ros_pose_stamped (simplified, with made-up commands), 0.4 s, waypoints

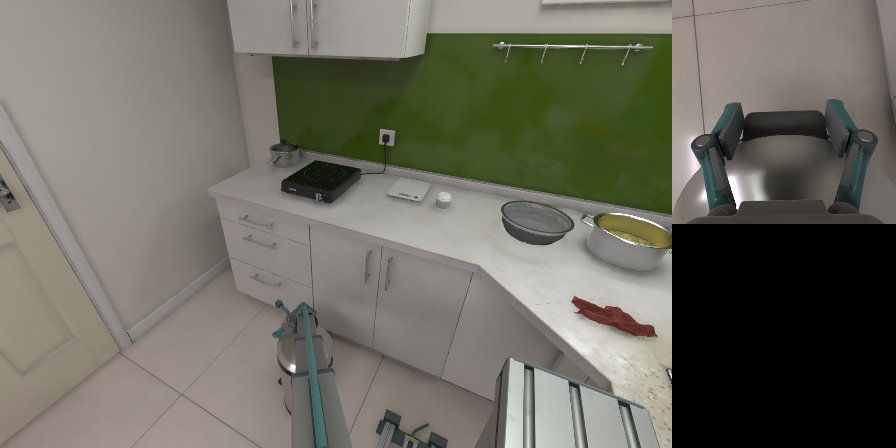R 628 -586 408, 62 -5 -78, -8 -100 0, 74. Base. Head -62 32. Camera -3 91 1503, 40 -75 -53, -88 -47 0
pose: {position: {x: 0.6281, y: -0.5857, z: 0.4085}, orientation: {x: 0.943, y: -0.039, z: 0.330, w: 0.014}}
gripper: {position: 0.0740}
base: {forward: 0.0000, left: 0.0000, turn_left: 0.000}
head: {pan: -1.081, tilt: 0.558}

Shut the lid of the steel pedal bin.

pose: {position: {x: 0.6356, y: -0.5877, z: 0.3555}, orientation: {x: 0.947, y: -0.039, z: 0.318, w: 0.014}}
gripper: {position: 0.0648}
base: {forward: 0.0000, left: -0.0004, turn_left: 0.000}
head: {pan: -1.080, tilt: 0.560}
